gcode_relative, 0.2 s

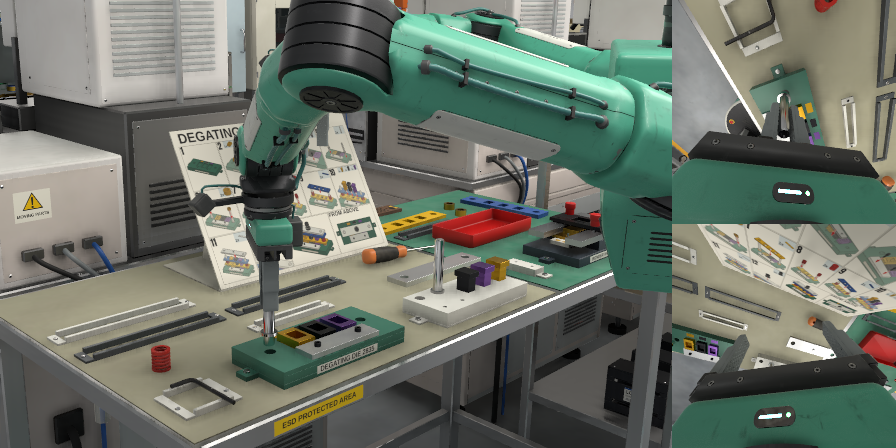R 646 -247 244, -1 0 -100, 0 -100 0, 110. L 575 172 105, 0 0 -100, 49 -87 0, 15. Base. Camera 181 1216 522, 27 -93 -27, -96 -28 1

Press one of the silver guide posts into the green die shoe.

T1 G91 G1 X0.0 Y-0.3 Z-0.1
T2 G91 G1 X-0.3 Y-0.5 Z-1.9 A0.0 B0.0 C0.0 S0.0
